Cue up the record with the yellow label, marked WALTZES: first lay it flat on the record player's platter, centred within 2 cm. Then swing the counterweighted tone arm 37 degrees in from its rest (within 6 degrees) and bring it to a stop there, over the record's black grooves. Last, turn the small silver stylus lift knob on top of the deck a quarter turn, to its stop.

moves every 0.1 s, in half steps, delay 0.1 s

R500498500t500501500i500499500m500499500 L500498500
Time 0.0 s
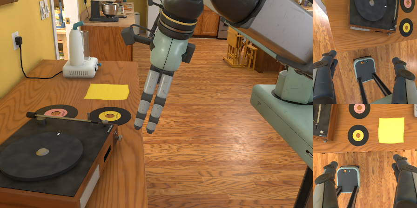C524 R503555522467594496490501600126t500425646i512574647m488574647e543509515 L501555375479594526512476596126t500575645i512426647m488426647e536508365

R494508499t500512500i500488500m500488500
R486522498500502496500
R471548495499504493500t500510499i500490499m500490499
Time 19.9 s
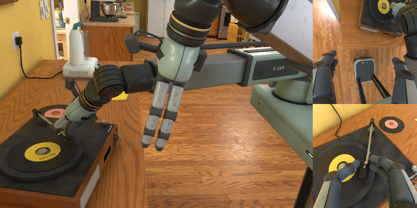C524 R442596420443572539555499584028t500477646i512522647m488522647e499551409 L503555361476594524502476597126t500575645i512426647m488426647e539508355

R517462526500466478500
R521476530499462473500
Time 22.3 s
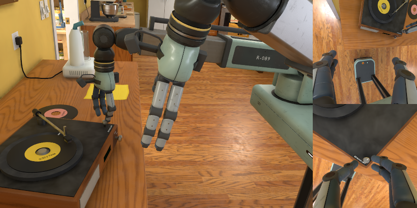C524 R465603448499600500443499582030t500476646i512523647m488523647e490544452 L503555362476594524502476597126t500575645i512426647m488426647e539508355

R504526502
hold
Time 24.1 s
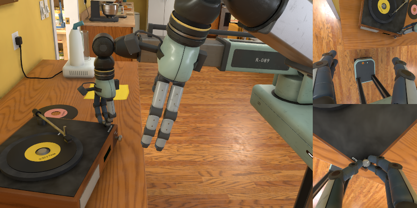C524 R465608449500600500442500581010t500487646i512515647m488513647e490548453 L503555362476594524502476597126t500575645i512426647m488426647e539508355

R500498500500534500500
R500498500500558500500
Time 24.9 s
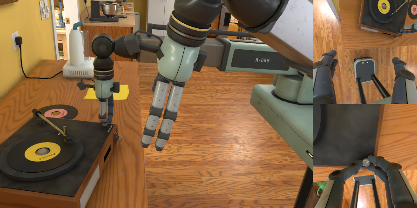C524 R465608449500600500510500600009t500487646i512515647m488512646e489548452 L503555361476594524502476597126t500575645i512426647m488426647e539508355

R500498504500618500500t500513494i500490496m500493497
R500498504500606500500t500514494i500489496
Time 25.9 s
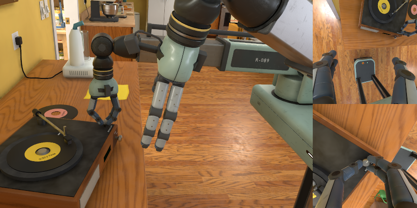C524 R464608449500600500588500547007t500487646i512514646m488510645e489548453 L503555361476594524502476597126t500575645i512426647m488426647e539508355

R502498501500500500500
hold
hold
hold
R502498501
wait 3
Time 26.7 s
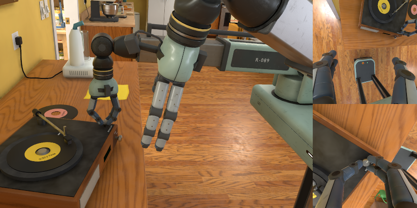C524 R464608449500600500588500547008t500487646i512514647m488511646e489548453 L503555361476594524502476597126t500575645i512426647m488426647e539508355

Ri500491497m500495499
Rt500506497i500495498m500498499
Rt500499500i500501500m500501500
Rt500498500i500502500m500502500
Rt500496500i500504500m500504500
Ri500504500m500505500
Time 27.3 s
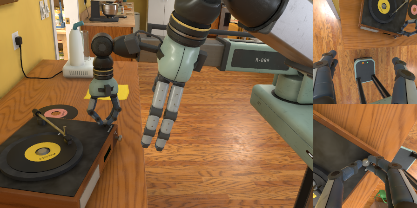C524 R464608449500600500588500547011t500485646i512515647m488511646e489548453 L504555361476594524502476597126t500575645i512426647m488426647e539508355

Rt500497500
Rt500497500i500501500
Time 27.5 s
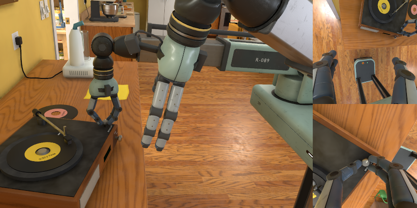C524 R464608449500600500589500547015t500483646i512517647m488514646e489548453 L504555361476594524502476597126t500575645i512426647m488426647e539508355

Rt500498500i500499500m500502501
R500484500t500487500i500511500m500513501
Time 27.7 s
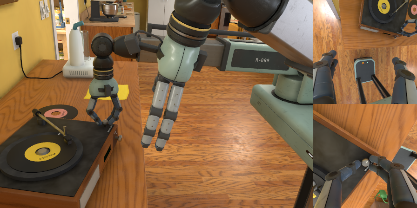C524 R464608449500600500589500546019t500481646i512519647m488516646e489548453 L504555361476594524502476597126t500575645i512426647m488426647e539508355

R502464501t500476500i500523500m500525501
R505446503499500506500t500467499i500532500m500535500
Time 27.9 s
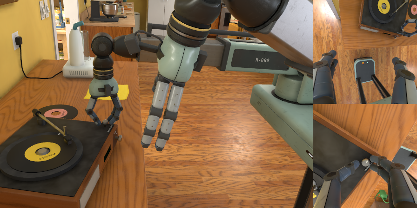C524 R464606449500600500589500546040t500470646i512528647m488527647e489547453 L503555361476594524502476597126t500575645i512426647m488426647e539508355

R510436502498500514500t500463500i500538500m500539500
R515432501496500527500t500466499i500533500m500533500
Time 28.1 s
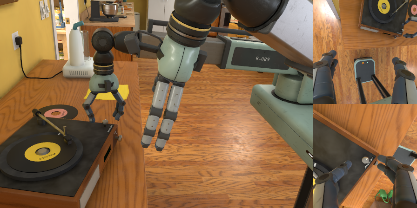C524 R465602449497600499588503546085t500448646i512550648m488550648e491543453 L503555361476594524502476597126t500575645i512426647m488426647e539508355

R520432501494500539500t500477499
R522432500494500546500t500490499i500512499m500512499
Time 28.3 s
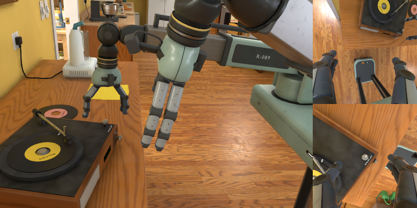C524 R466597449489599498588511546123t500428646i512569648m488569648e497539454 L503555361476594524502476597126t500575645i512426647m488426647e539508355

R527434499492500549500t500496499
R527434499491500551500t500499500i500503499
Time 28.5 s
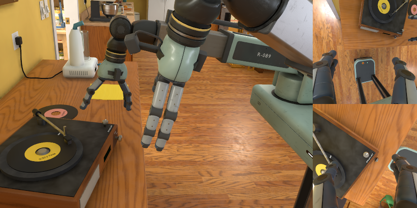C524 R467591449476597496586523546126t500426646i512573647m488574647e506536455 L504555361476594524502476597126t500575645i512426647m488426647e539508355

R527434499490500553500
R525436499492500554500
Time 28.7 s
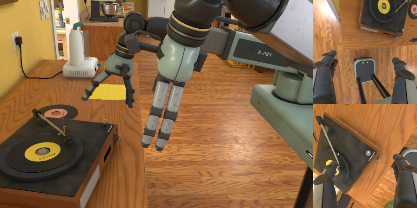C524 R468588449466594495583532546126t500425645i512574647m488574647e511535455 L504555361476594524502476597126t500575645i512426647m488426647e539508355

R525438499493500552500
R521444499494500546500
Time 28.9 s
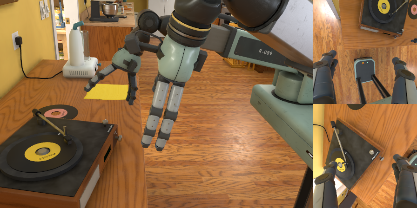C524 R470583448453588493577545545126t500425645i512574646m488574647e520534457 L504555361476594524502476597126t500575645i512426647m488426647e539508355

R518456500494500535500
R512470499495500524500
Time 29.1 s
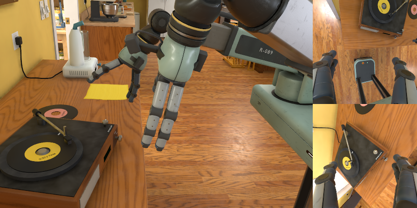C524 R471578448443582491571555544126t500425646i512574646m488574647e529534458 L504555361476594524502476597126t500575645i512426647m488426647e539508355

R506482501
hold
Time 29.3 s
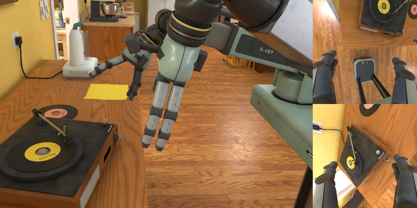C524 R472576448438578490568560543126t500425646i512574646m488574647e533534458 L504555361476594524502476597126t500575645i512426647m488426647e539508355

hold
R500498500
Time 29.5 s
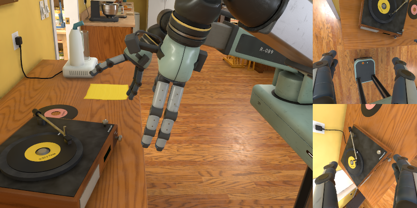C524 R472576448437577490567561543126t500425646i512574646m488574647e535534458 L504555361476594524502476597126t500575645i512426647m488426647e539508355

hold
hold
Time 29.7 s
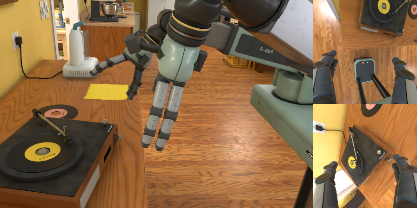C524 R472575448437577490567561543126t500425646i512574646m488574647e535534458 L504555361476594524502476597126t500575645i512426647m488426647e539508355

hold
hold
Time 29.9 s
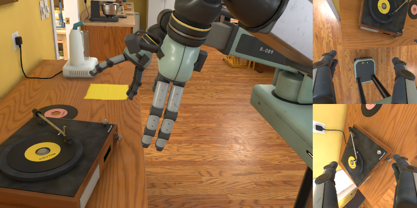C524 R472575448437577490567561543126t500425646i512574646m488574647e535534458 L504555361476594524502476597126t500575645i512426647m488426647e539508355

R500500500
hold
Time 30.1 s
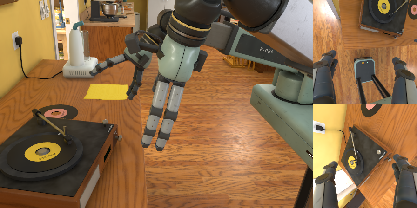C524 R472575448437577490567561543126t500425646i512574646m488574647e535534458 L504555361476594524502476597126t500575645i512426647m488426647e539508355

hold
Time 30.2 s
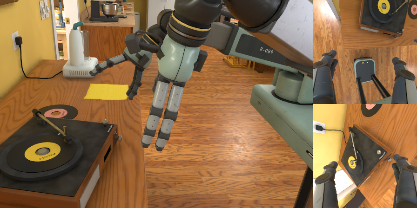C524 R472576448437577490567561543126t500425646i512574646m488574647e535534458 L504555361476594524502476597126t500575645i512426647m488426647e539508355

hold
hold
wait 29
done
